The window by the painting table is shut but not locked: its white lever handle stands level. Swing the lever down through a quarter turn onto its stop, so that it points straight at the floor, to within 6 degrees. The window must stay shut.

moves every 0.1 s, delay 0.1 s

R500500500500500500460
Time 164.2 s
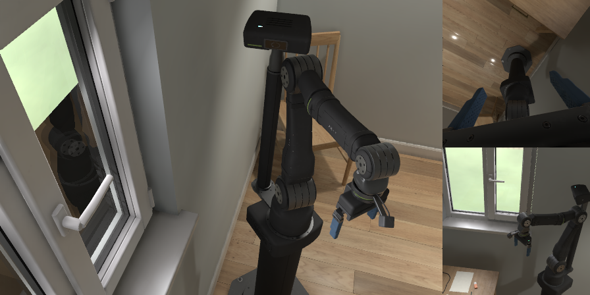C546 R576720392500600500411500454110

R488496497499501504500
R470490492497502510500
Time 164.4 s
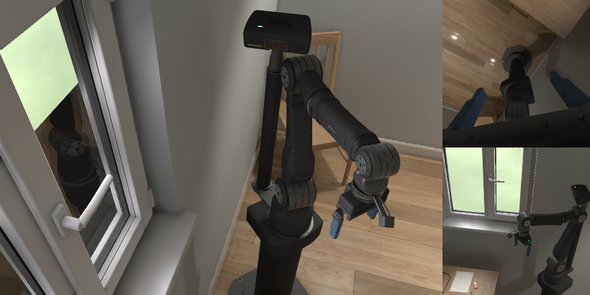C546 R576720392499600500411499454110

R458486490495504514500
R454485490494504515500
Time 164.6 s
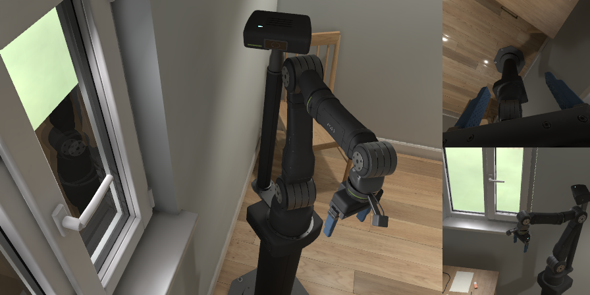C546 R568717390491600497411490456084

R452483490494504516500
R451481490495505517500
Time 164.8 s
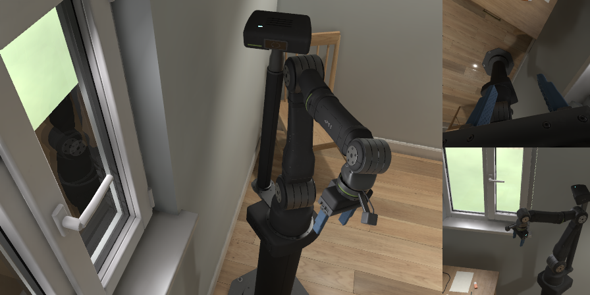C546 R555713387477597492411476461070

R449480490494505518500
R449480491494505518500
